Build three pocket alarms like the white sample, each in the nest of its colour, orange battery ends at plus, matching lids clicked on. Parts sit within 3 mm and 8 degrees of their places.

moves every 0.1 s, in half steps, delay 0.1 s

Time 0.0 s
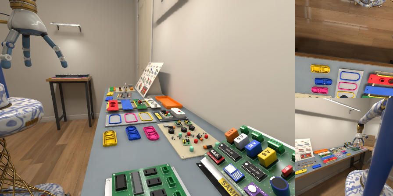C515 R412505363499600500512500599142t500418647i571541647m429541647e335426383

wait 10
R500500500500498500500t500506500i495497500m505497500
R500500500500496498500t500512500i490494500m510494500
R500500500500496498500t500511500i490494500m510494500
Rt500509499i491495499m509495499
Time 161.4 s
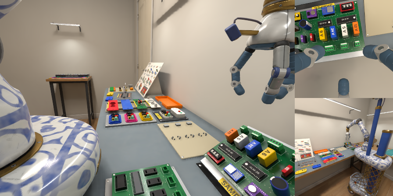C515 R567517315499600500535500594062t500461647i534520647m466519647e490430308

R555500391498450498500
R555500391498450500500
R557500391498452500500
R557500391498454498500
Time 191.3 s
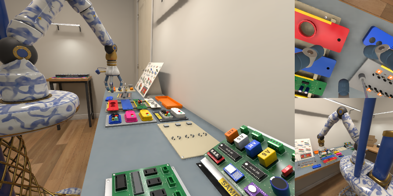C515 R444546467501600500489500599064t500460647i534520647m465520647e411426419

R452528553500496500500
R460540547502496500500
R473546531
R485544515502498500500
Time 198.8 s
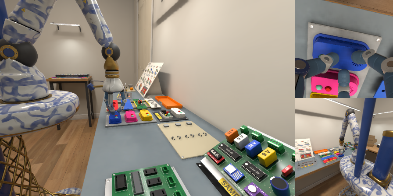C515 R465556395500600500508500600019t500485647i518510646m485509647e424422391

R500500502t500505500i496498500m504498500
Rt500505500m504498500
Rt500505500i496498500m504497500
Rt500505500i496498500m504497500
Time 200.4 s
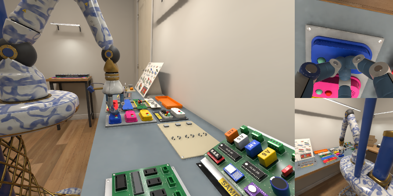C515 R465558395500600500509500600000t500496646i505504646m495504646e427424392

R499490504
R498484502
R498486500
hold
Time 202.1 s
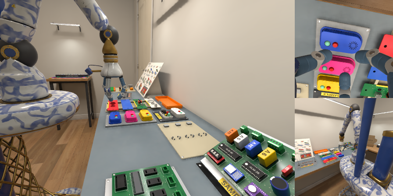C515 R464538395500600500509500600043t500470646i524516646m476516647e409415386

R494466499t500501500i500499500
R492466498m500499500
R492466498t500501500
R490468498t500501500
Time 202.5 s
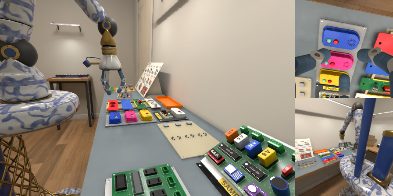C515 R463531395500600500509500600043t500470646i525515646m475515647e402413384

R488468498
R482470496t500501500i499499500m501499499
R479476494
R477486493
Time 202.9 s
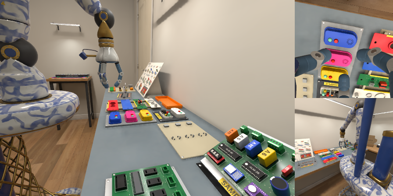C515 R460524394500600500508500600041t500471646i525515646m475515647e395412381

R476496495
R484500497
R494500499
hold
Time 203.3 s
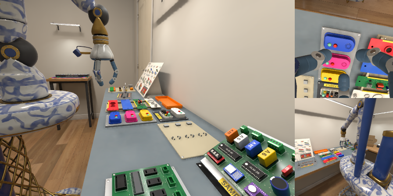C515 R456523393500600500508500600040t500472646i524514646m476514646e392412379

hold
hold
hold
hold
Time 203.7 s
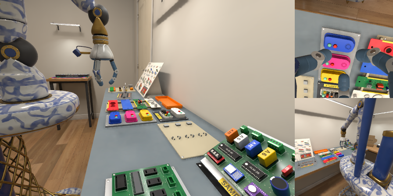C515 R456523393500600500508500600040t500472646i524514646m476514646e392412380

hold
hold
hold
hold
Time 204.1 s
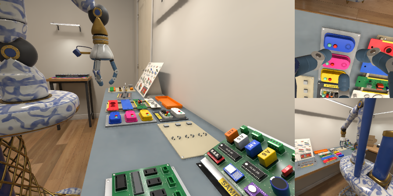C515 R456523393500600500508500600040t500472646i524514646m476514646e392412380

hold
hold
hold
hold
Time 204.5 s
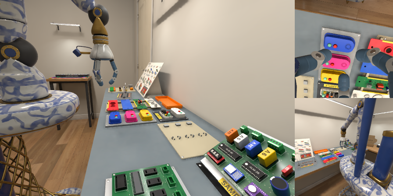C515 R456523393500600500508500600040t500472646i524514646m476514646e392412380

done
